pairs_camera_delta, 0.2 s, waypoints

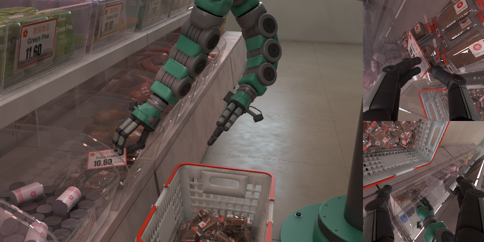R 103 35 1254, -57 72 -39, 17 -36 -92, 126, tips 0 -75 145, 12 74 146, -12 74 147. L -163 82 1227, -59 80 -4, 51 42 75, 9, tips 0 13 145, 12 -12 146, -12 -13 146. Camera 593, 1 -94 -34

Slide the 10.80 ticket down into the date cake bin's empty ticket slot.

R: position x=+0 y=+0 z=+0 rotation rx=+0.3 ry=+0.3 rz=-0.1 thumb thumb_x=+0 thumb_y=-1 thumb_z=+0 index index_x=+0 index_y=+0 index_z=+0 middle middle_x=+0 middle_y=+0 middle_z=-1 | L: position x=-3 y=-10 z=-8 rotation rx=+0.4 ry=+0.4 rz=-1.4 grip=-8 thumb thumb_x=+0 thumb_y=-4 thumb_z=+0 index index_x=+0 index_y=+4 index_z=+0 middle middle_x=+0 middle_y=+5 middle_z=+0
